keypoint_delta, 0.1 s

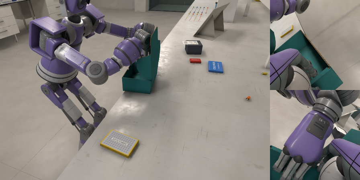R 76 483 1044, 4 100 7, 46 -9 88, 41, tips 15 19 125, 22 76 126, 4 75 125, -13 75 121. L 26 520 1089, 3 100 4, 35 -5 94, 13, tips 16 -36 123, 22 -64 125, 4 -63 124, -13 -60 121. Base. Camera 1479, -1 55 83, 100 2 0

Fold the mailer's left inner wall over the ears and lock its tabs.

R506497502489498487495504495t500500500i500505501m500500500r500500500 L501501500497500490505499513t502467482i499520493m500506498r500502499 B500500500
